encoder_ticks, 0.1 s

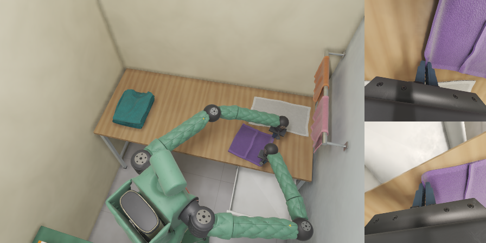R joints 74 49 -84 108 -100 84 -140, 739 -215 865, -2 7 -100, -30 95 7, 4. L joints 93 -3 -116 50 107 -75 67, 959 -144 866, -2 7 -100, -31 95 7, 4. Torso joints 669. Base. Camera -103 -501 2698, 31 44 -84, 72 -69 -10
2887,2610,1092,3273,916,3005,457,4,3103,2016,727,2614,3271,1192,2814,4,669,0,0,2048

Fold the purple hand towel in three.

2902,2599,1095,3283,919,3029,478,0,3120,2042,735,2652,3274,1195,2817,6,674,0,0,2048
